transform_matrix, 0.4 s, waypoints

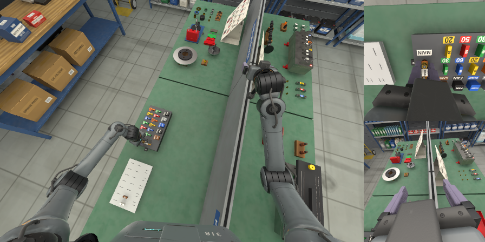R 684 -314 511, 85 -19 -49, -16 -98 9, 94. L 394 291 82, 0 1 -100, 89 -46 0, 22. Base. Camera 216 3 974, 36 2 -93, 6 -100 0
right matrix: 0.498 -0.161 0.852 0.684 0.001 -0.982 -0.187 -0.314 0.867 0.094 -0.489 0.511; gripper: 0.094
left matrix: 0.459 0.888 0.004 0.394 0.888 -0.459 0.009 0.291 0.010 0.000 -1.000 0.082; gripper: 0.022
base: 0.000 0.000 0.000

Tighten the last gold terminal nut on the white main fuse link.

left matrix: 0.463 0.886 -0.004 0.395 0.886 -0.463 0.008 0.291 0.005 -0.007 -1.000 0.082; gripper: 0.000
base: 0.001 0.000 0.000
